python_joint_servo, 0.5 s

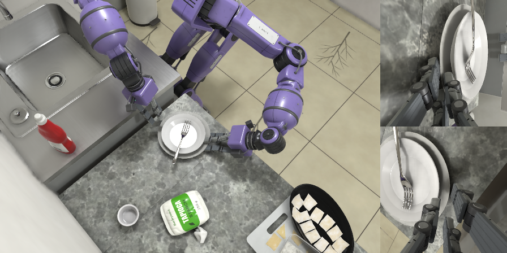R joints 148 9 -107 76 -41 46 48, 430 370 75, -18 35 -92, 41 -82 -39, 12. L joints -18 55 53 90 125 -86 3, 317 550 23, 48 -65 -59, 36 -47 81, 2. Torso joints 334. Camera 660 854 1044, -28 -35 -90, -81 58 3
right.servo_j([2.591, 0.164, -1.863, 1.318, -0.708, 0.797, 0.845])
right.gripper.move(0.012)
left.servo_j([-0.310, 0.962, 0.928, 1.563, 2.190, -1.493, 0.048])
left.gripper.move(0.002)
torso.move(0.334)

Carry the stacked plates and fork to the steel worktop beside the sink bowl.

right.servo_j([2.572, 0.132, -1.874, 1.296, -0.719, 0.777, 0.850])
left.servo_j([-0.305, 0.972, 0.932, 1.524, 2.190, -1.513, 0.027])
left.gripper.move(0.000)
